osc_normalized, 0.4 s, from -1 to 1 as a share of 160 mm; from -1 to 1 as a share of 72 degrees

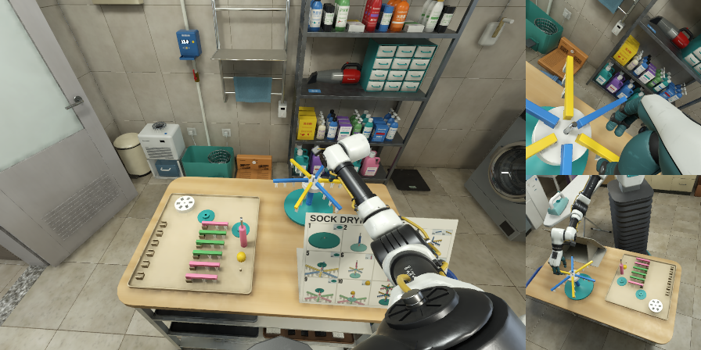R 504 -595 204, 0 -1 -100, 84 -54 1, 38, tips 15 20 124, 23 73 125, 6 73 125, -10 40 66, -22 39 60. Base. Head -30 42. Camera 65 -48 790, 64 -37 -67, -50 -87 0

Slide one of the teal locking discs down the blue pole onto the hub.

[0.052, 0.383, 0.115, 0.001, 0.005, 0.190, 0.20, 0.000, 0.000, 0.000, 0.000, 0.000, 0.000, 0.000, 0.000, 0.000, 0.000, 0.000, 0.000, 0.000, 0.000, 0.000, 0.001, 0.000, 0.001, 0.000, 0.000]
